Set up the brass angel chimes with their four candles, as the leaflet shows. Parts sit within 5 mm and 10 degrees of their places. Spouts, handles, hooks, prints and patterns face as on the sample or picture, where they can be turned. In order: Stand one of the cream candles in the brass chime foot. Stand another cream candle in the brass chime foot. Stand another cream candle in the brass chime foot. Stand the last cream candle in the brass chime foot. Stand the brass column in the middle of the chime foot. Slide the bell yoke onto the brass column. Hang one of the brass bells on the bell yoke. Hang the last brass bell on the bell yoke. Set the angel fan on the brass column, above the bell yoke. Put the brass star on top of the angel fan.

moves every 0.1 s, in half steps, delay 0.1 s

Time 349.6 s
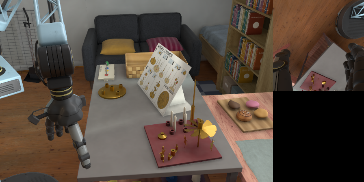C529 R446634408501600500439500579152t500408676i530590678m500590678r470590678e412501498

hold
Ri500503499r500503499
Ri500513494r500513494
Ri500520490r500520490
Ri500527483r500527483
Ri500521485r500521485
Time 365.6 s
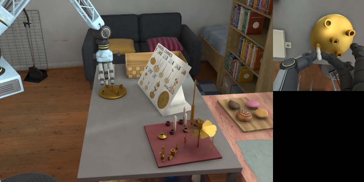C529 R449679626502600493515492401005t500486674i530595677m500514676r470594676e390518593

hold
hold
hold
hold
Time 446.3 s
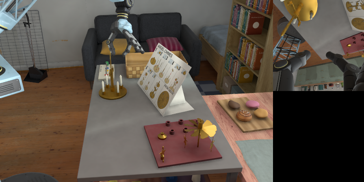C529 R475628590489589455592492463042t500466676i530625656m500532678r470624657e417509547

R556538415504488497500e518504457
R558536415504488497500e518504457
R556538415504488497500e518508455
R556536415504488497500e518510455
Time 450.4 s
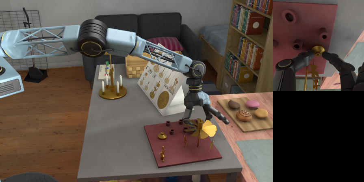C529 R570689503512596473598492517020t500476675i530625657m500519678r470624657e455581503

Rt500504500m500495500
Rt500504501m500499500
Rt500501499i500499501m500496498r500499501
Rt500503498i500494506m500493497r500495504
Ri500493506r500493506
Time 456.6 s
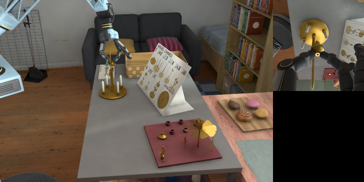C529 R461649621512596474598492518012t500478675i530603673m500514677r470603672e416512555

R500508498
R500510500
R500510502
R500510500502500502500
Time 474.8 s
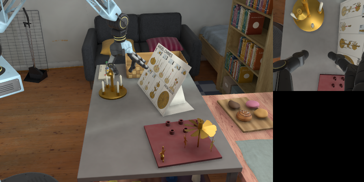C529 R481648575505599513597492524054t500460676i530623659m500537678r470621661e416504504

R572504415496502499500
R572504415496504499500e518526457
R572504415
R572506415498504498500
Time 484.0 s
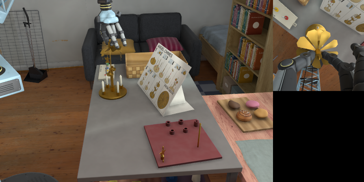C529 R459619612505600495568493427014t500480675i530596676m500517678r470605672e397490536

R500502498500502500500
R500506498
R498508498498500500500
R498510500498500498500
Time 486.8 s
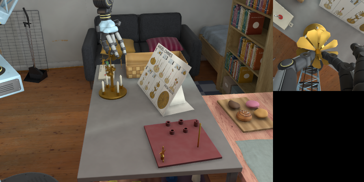C529 R458632611507600494567491426014t500480675i530595676m500517678r470606672e400494540

Ri500501500r500499500
Rt500499500m500501500r500498502
Rt500499500r500497502
Rt500497500i500502499m500503500r500499501
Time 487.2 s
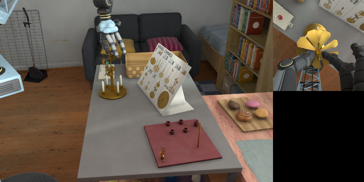C529 R458632611507600494566491425017t500478675i530596676m500519678r470604672e400494540

R500498500t500493500i500509495m500507500r500508495
R500484500500498500500t500490500i500517490m500510500r500514491e501496490
R501466496i500519488m500508500r500510493
R511448476i500517488r500506495
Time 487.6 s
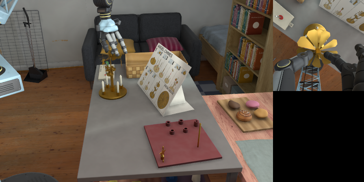C529 R458629611507600494567491426032t500471676i530608669m500527678r470612667e400493540

R518444455i500512491r500505496
R530470429r500506496
R539504409500502502500i500504497r500506495
R542528403i500502498r500506495e514504456
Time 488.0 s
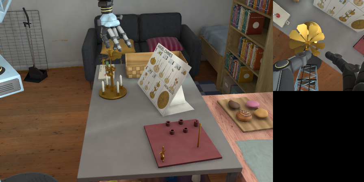C529 R463621599507600494567491426038t500468676i530623658m500530678r470616664e395489533

R540536403r500507494e518506457
R538538403r500506495e519508461
R539536405500502500500e519508463
R539536405i500503497e519510463
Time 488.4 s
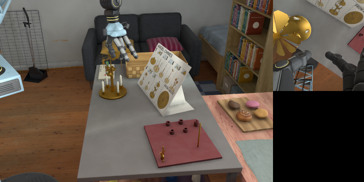C529 R472629579506600494566492425039t500468676i530620661m500530678r470624658e399490524

R541536405i500503497e521512463
R539538405500502500500e523516462
R539538405i500503497e524516460
R538536403i500503497e524518460
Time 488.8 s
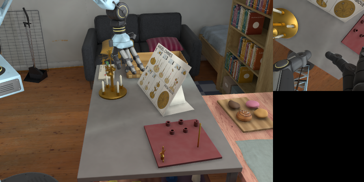C529 R480637558505600494565492425039t500468676i530619662m500530678r470625657e403492515

R538536403500502498500i500506494e524520458
R539538405e524522458
R541536407e526526458
R541536405e528528455
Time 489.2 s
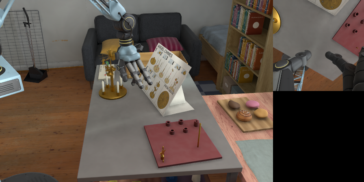C529 R489645538505600495565492424039t500468676i530618662m500530678r470625657e409497506

R539538405500502500500e528530455
R539538405e526532454
R539538405e525534452
R539536405500502498500e525534452
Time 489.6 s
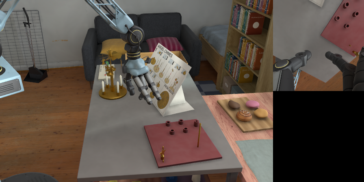C529 R498654515505600495564493424039t500468676i530619662m500530678r470625657e416506493

R539536405e523536452
R539536405e523540452
R539536405498502500500e523544450
R539536405
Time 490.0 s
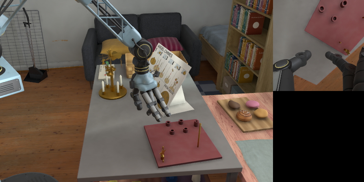C529 R506661497505600495564493423039t500468676i530619662m500530678r470625657e420512485

R539538405500502498500
R539538405
R539538405
R538536412e517554451
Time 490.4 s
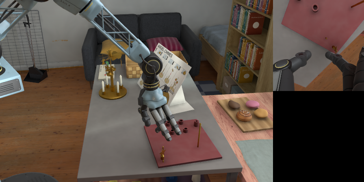C529 R514669476505600494563493422039t500468676i530619662m500530678r470625657e425522474

R534532418500502500500e513552454
R525524438e509540466
R516516459
R507506481
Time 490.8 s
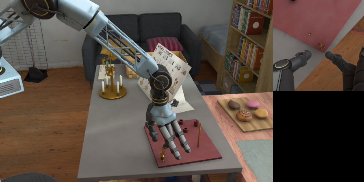C529 R521675461504600495562494422039t500468676i530619662m500530678r470625657e428534464

hold
hold
hold
hold
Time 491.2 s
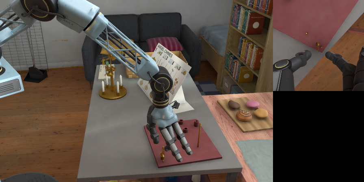C529 R521676459504600494562493422039t500468676i530619662m500530678r470625657e429535463

R504510501t500501501m500497500
R508522503t500504501m500494500
R508538501t500505500
R504544499t500506500m500494500
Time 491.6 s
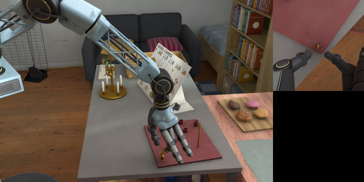C529 R523679459504600494562493422033t500470676i530619662m500526678r470625657e430537463

R498542502t500506500m500494500
R498530502t500506500m500494500
R500514500t500506500m500494500
R500504500t500506500m500494500
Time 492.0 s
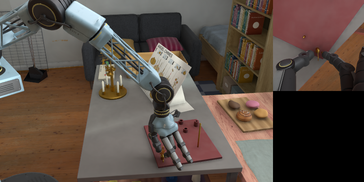C529 R523687459504600494562493422019t500476676i530619662m500519678r470625657e433542464

Rt500506500m500494500
Rt500506500m500494500
Rt500506500m500494500
Rt500506500m500494500
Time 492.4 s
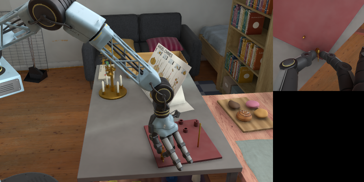C529 R523687459505600494562493422006t500483676i530619662m500512679r470625657e433542464

Rt500506500
Rt500501499m500498499
Rt500503498i500505496m500493496r500499501
Rt500506497i500501499m500488494r500495504
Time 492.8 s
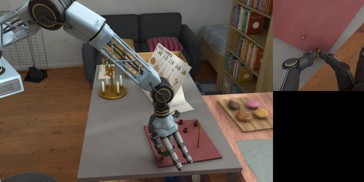C529 R523687459505600494562493422000t500487676i530619662m500509679r470625657e433542464

Rt500509496i500496503m500486493r500491508
Ri500493506m500487494
Ri500494504r500492506
Ri500496503r500492506
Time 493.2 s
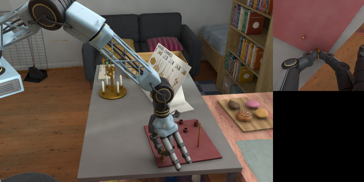C529 R523687459505600494562493422000t500487675i530613667m500508678r470617664e433542464

R500496500i500496503r500492506
R500484500i500495503r500492505
R498470502i500498501r500497502
R492458517500496500500e484468504
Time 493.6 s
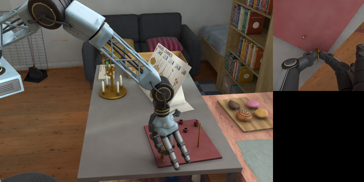C529 R523685459505600494562493422000t500487675i530607671m500508678r470606671e433541464

R485450537500492500500i500497502r500498501e479456509
R475446562500490498500e477442524
R464448584500488500500e477436538
R459452595498488500500r500497501e478438544
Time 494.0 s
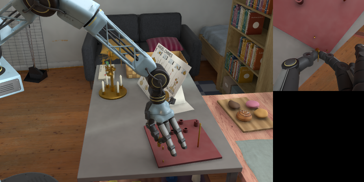C529 R519675469506600495566492426000t500487675i530605672m500508678r470604672e429532466

R460454597500488500500
R460454597500486500500i500500499r500496502
R460454597500486502500r500495502
R460454597500488502500i500499500r500495502
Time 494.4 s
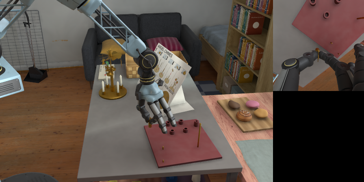C529 R510665490507600494573491433000t500487675i530603673m500508678r470601674e423519477

R459456595500488502500i500495503r500496502e474456540
R459456595500488500500e471460537
R460456597500486500500
R460454597500486502500
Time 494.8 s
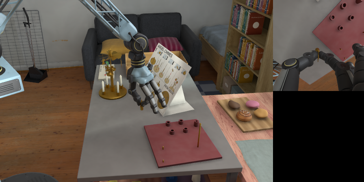C529 R501655510508600494579490440000t500487675i530599675m500508678r470596676e417508487

R460454597500488502500
R459454595500488500500e473466538
R457456595500488500500
R459456595500488502500
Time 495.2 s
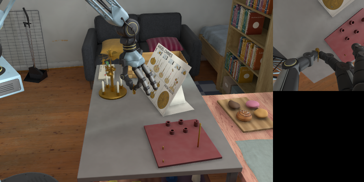C529 R492645531509599495585490448000t500487675i530598676m500508678r470596676e411500496

R462456597502486502500
R460454597502486500500e472476532
R457454595500488500500e474478532
R460456597500488500500
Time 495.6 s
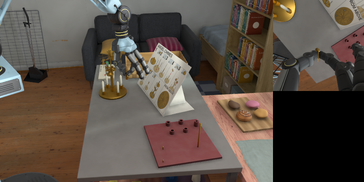C529 R483636552509599496589490456000t500487675i530598676m500508678r470596676e405494505

R462458597500488500500
R461456595500486500500
R459454595500486502500e480488529
R459454595500488502500e484492527
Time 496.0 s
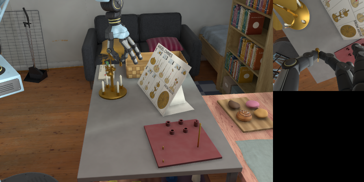C529 R475626573510599496593489465000t500487675i530598676m500508678r470596676e399489513

R459456595500488500500e484492531
R460456597500488500500e487492532
R460456597502486500500e491494532
R461462593502486500500e492498531
